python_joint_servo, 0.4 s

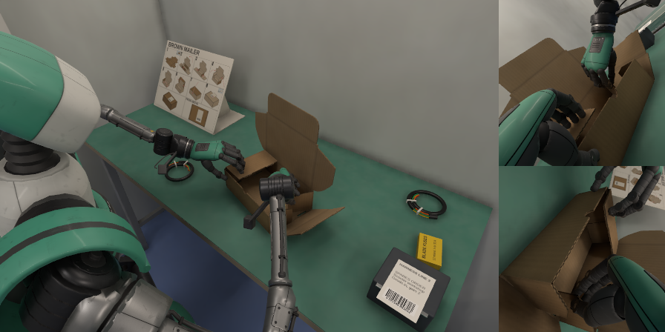R joints 56 46 -50 114 55 -58 -44, 561 -95 59, 60 -12 -79, 10 99 -7, 0, tips 17 38 124, 21 54 125, 4 49 124, -10 37 115, -28 50 109. L joints 83 73 -96 133 -4 -22 73, 481 81 78, 48 -33 -81, -55 61 -57, 50, tips 17 -15 125, 20 -80 126, 4 -80 125, -12 -77 121, -28 -79 109. Torso joints 187. Base. Camera 150 -533 668, 42 65 -63, 82 -57 -5
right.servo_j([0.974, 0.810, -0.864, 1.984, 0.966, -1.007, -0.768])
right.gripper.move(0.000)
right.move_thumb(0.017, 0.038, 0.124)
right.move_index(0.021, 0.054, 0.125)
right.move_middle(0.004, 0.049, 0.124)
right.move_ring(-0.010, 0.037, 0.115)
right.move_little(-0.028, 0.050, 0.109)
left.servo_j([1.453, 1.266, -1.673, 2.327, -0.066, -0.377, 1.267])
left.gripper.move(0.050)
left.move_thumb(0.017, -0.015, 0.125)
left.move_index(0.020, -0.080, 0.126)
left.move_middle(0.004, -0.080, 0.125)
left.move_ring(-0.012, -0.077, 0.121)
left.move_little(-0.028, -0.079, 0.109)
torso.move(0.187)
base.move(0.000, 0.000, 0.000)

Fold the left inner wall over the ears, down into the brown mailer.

right.servo_j([0.968, 0.804, -0.871, 1.960, 0.988, -1.004, -0.778])
right.move_thumb(0.017, 0.054, 0.118)
right.move_index(0.021, 0.046, 0.122)
right.move_middle(0.005, 0.046, 0.123)
right.move_ring(-0.012, 0.047, 0.122)
right.move_little(-0.027, 0.050, 0.109)
left.servo_j([1.713, 1.098, -1.841, 2.349, 0.307, -0.731, 0.927])
left.gripper.move(0.030)
left.move_thumb(0.016, -0.024, 0.123)
left.move_index(0.021, -0.078, 0.126)
left.move_middle(0.004, -0.076, 0.125)
left.move_ring(-0.012, -0.073, 0.121)
left.move_little(-0.028, -0.075, 0.109)
torso.move(0.186)
